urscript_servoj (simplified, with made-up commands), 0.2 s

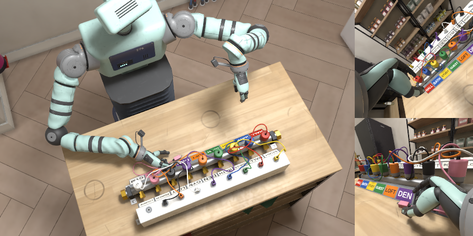R joints 44 44 -51 109 -157 32 -102, 500 -3 36, 2 82 -57, 98 10 17, 28, tips 12 11 105, 13 68 105, 5 36 62. L joints 56 72 -3 120 -158 138 172, 443 309 278, 0 0 -100, -100 0 0, 19, tips 13 -17 104, 13 -62 105, 5 -36 62. Torso joints 255. Base. Camera 974 -88 1572, -38 11 -92, 37 93 -4
right: servoj([0.7620, 0.7701, -0.8908, 1.9025, -2.7385, 0.5537, -1.7861])
right: rq_move(166)
right: set_thumb([0.012, 0.011, 0.105])
right: set_index([0.013, 0.068, 0.105])
right: set_middle([0.005, 0.036, 0.062])
left: servoj([0.9793, 1.2623, -0.0570, 2.0948, -2.7536, 2.4069, 3.0071])
left: rq_move(194)
left: set_thumb([0.013, -0.017, 0.104])
left: set_index([0.013, -0.062, 0.105])
left: set_middle([0.005, -0.036, 0.062])
set_torso([0.255])
set_base([0.000, 0.000, 0.0000])

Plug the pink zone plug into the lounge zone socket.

right: servoj([0.7725, 0.7479, -0.9143, 1.8669, -2.7227, 0.5245, -1.7988])
right: rq_move(184)
right: set_thumb([0.012, 0.015, 0.105])
right: set_index([0.013, 0.063, 0.105])
left: rq_move(193)
left: set_index([0.012, -0.062, 0.105])
left: set_middle([0.006, -0.037, 0.063])
